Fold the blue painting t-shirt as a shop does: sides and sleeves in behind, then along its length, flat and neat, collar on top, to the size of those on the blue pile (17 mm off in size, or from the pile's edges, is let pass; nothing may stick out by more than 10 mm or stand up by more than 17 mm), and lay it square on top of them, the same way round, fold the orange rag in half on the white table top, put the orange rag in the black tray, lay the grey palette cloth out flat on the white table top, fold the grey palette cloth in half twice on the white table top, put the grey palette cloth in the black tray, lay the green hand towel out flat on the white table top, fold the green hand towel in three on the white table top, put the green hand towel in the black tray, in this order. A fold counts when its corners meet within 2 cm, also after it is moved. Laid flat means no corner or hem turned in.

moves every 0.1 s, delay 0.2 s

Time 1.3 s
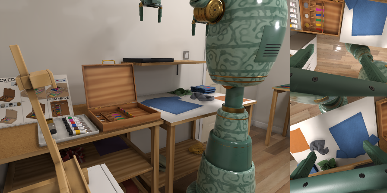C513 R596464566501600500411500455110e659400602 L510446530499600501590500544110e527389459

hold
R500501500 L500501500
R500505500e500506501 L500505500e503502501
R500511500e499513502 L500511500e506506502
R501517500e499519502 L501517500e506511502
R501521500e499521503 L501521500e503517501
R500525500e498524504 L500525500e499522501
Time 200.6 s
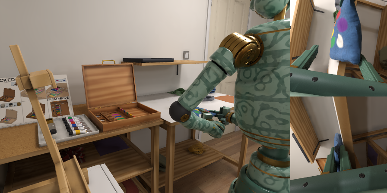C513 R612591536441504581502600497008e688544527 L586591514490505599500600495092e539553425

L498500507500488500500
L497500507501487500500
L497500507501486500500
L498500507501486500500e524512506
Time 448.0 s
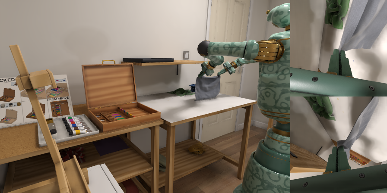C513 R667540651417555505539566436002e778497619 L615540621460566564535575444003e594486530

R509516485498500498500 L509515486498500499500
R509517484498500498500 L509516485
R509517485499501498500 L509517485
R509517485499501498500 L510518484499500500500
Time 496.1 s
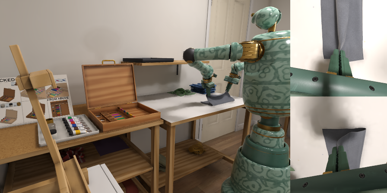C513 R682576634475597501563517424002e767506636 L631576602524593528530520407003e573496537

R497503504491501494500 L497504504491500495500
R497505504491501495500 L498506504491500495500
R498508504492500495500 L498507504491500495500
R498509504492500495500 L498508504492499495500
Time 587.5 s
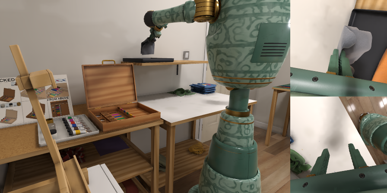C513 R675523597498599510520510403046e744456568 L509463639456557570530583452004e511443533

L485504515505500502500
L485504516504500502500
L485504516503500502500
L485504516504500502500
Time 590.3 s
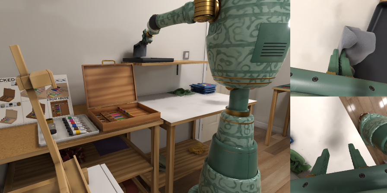C513 R675523597498599510520510403046e744456568 L493468656452544576523590463004e519446541

hold
hold
hold
hold
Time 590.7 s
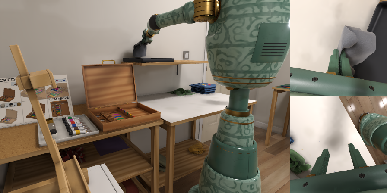C513 R675523597498599510520510403046e744456568 L493468656452544576523590463004e519446541

hold
hold
hold
L497502504501500500500
L495504508503500501500
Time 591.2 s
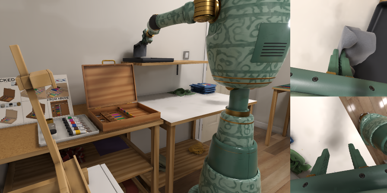C513 R675523597498599510520510403046e744456568 L493468656452544576523590463004e519446541

L495505510503500502500
L494505509503500502500
L494505509503500502500
L495505507503500502500
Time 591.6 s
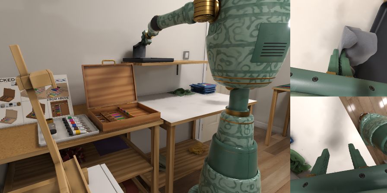C513 R675523597498599510520510403046e744456568 L491470659452541578522591465004e521447544

L498507504
L500510500500500500500
L501511498499500499500
L501510498499500499500
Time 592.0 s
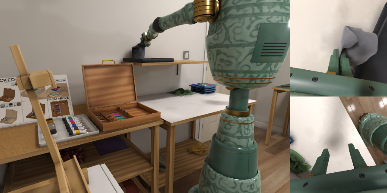C513 R675523597498599510520510403046e744456568 L490473662451538579520593468004e525449547

L502508496499500499500
L503505494498500499500
L503504493498500499500
L504504493498500499500
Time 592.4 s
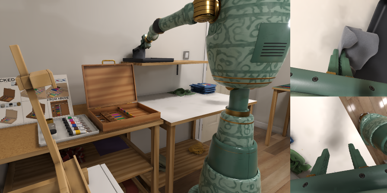C513 R675523597498599510520510403046e744456568 L490478661452540578521592466004e525451546

L504504492498500499500
L505504492498500498500
L505505492497500498500
L505506491497500498500
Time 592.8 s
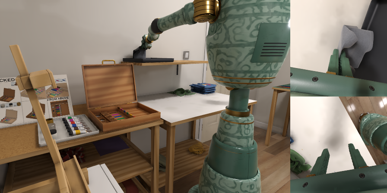C513 R675523597498599510520510403046e744456568 L492479658452543577523590463004e522451544

L506506491497500498500
L505506491497500498500
L505505491497500498500
L506506490496500498500
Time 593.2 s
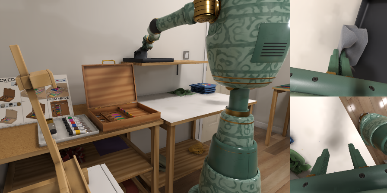C513 R675523597498599510520510403046e744456568 L494482654454548575525588460004e519452541

L506507490496500498500
L506508490496500497500
L505508491495500497500
L505508491495500497500
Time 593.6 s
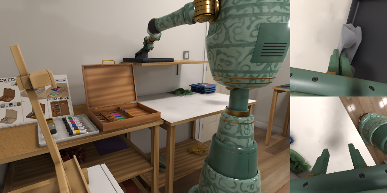C513 R675523597498599510520510403046e744456568 L497485650455553572528585455004e517452539

L506508490495500497500
L506508490496500497500
L506508490496500497500
L505508491496500498500
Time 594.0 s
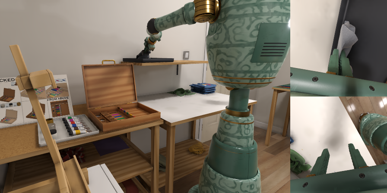C513 R675523597498599510520510403046e744456568 L499489646458560568532580449004e516452537

L503504494497500499500
L501501498
hold
hold
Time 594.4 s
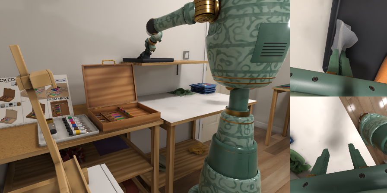C513 R675523597498599510520510403046e744456568 L501491643459564565533577445004e515453536

hold
L501499498497500498500
L502499496494500496500
L502499496492500495500
L502500496492500495500
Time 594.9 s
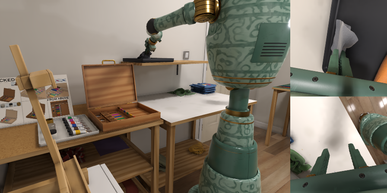C513 R675523597498599510520510403046e744456568 L501491643460565564534576444004e515453536

L503500495492499495500
L503499495492499495500
L502499495492500495500
L503500496493500496500
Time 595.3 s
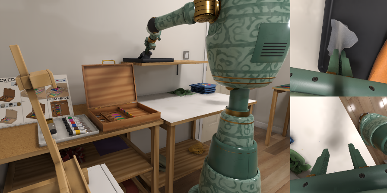C513 R675523597498599510520510403046e744456568 L502492642465575556540566436004e517450539

L503502495493500496500
L503503495493500496500
L503504495492500495500
L503505495492500495500
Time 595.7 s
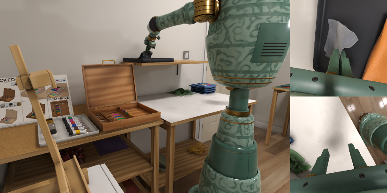C513 R675523597498599510520510403046e744456568 L503492640470583547544556430004e519449541

L503505495493500496500
L502504495493500496500
L502502496
hold
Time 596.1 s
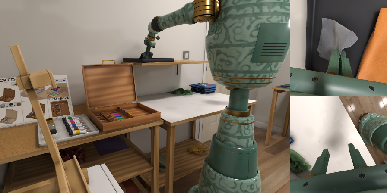C513 R675523597498599510520510403046e744456568 L504494638477589538547545424004e523448545

hold
hold
hold
L501503498e497498497
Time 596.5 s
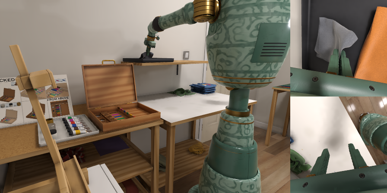C513 R675523597498599510520510403046e744456568 L505495637479591535548541422004e524448546

L503506496501500500500
L503507494
L503507494501500501500
L503508494501500501500
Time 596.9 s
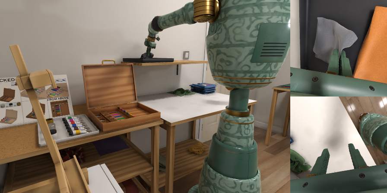C513 R675523597498599510520510403046e744456568 L506497636478591535548542423004e523448545

L503508494501500501500
L503507494501500500500
L503506495502500500500
L503506495
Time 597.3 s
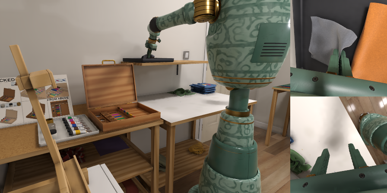C513 R675523597498599510520510403046e744456568 L507500634477590537547544423004e519450542

L502506495501500501500
L503506495501500501500
L503506496501500501500
hold
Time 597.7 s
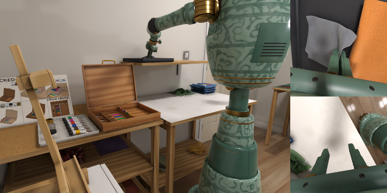C513 R675523597498599510520510403046e744456568 L508503632476589539547546424004e517451539

L501501498
hold
hold
hold
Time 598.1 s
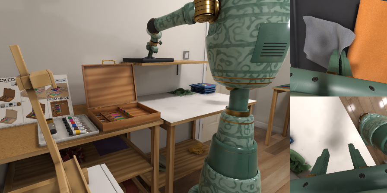C513 R675523597498599510520510403046e744456568 L509504631475588540546547425004e516452537

hold
L498497503501500500537
L496495507
L495494508500500500500
L496494507
L498496504
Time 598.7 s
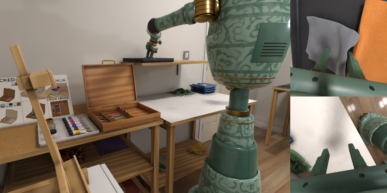C513 R675523597498599510520510403046e744456568 L507503633476588540546547425041e517452538

hold
L499499499
hold
L500499500
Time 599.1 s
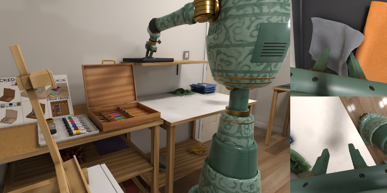C513 R675523597498599510520510403046e744456568 L507502635476588540546547425041e518451540

hold
L501499499
L501498497
L502497496
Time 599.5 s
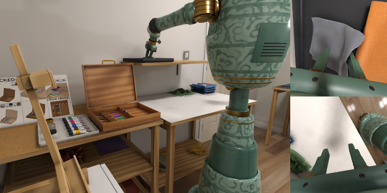C513 R675523597498599510520510403046e744456568 L507502635475588540546547425041e518451540

L502496495
L503496495
L503496496
L503494496
